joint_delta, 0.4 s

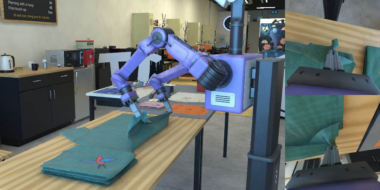R joints 96 24 46 52 90 111 -30, 546 -296 879, -47 -8 -88, 17 -98 0, 4. L joints 128 -4 4 80 35 -91 39, 478 176 958, -49 -9 -87, -18 98 0, 4. Torso joints 775. Base. Camera -389 1477 1346, 53 -83 -18, -84 -54 0

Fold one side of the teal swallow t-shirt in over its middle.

R526545505594494470555501 L532499502562490536480500 B517500500
